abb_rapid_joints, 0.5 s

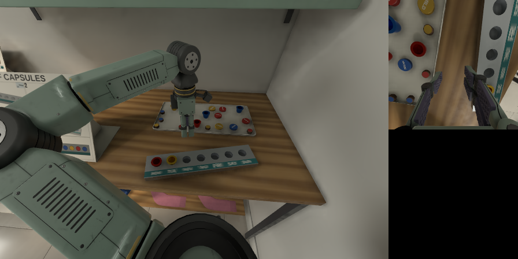R joints -75 112 72 115 62 96 31, 615 76 882, -1 0 -100, -97 -24 1, 47. Torso joints 515. Base. Head 6 45. Camera 237 8 1247, 71 8 -70, 11 -99 0
MoveAbsJ [-74.8,112.0,72.3,115.5,62.0,95.6,30.8], vmax, fine, tool0;
g_MoveTo 46.6;
Set_torso [514.7];
Set_base [0.0,0.0,0.0];
Set_head [6.0,44.5];

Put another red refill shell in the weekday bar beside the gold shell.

MoveAbsJ [-59.3,110.1,78.8,100.2,67.9,96.7,32.0], vmax, fine, tool0;
Set_base [-0.1,0.0,0.0];
